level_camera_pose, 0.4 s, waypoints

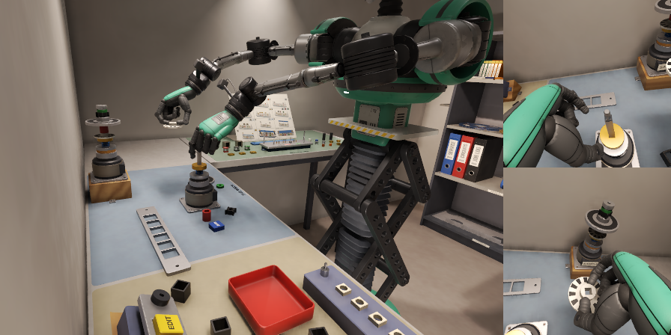R -238 183 935, 2 93 -36, -100 1 -4, 10, tips 18 29 106, 18 64 107, 7 44 65, -10 42 58, -22 41 52. L -128 233 830, -28 93 25, 67 0 74, 33, tips 15 -13 124, 15 -80 125, 6 -43 74, -10 -40 66, -21 -39 59. Base. Camera 408, 2 31 95, 100 -5 0
R441546484502593464400501496010t500500500i500500500m500500500r500500500l500500500 L468558458472593525567500574033t500500500i500500500m500500500r500500500l500500500 B500500500

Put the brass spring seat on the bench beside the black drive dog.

R433567490502593464400501496000t500505498i501493497m500501498r500501498l501500499 L467559461472593525567500574033m500499499
